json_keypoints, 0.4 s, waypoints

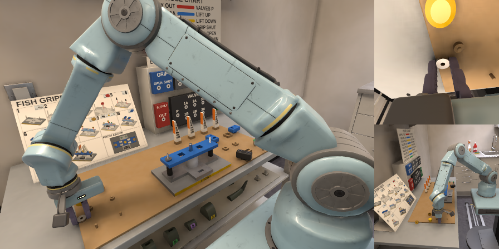R 451 368 20, 0 -1 -100, 0 -100 1, 20. Base. Camera -29 343 410, 76 -53 -37, -59 -80 -6
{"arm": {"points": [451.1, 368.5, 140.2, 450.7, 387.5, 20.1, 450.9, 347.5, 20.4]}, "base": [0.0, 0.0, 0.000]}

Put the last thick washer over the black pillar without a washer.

{"arm": {"points": [451.2, 368.5, 143.7, 450.7, 385.1, 23.6, 450.9, 349.8, 23.9]}}
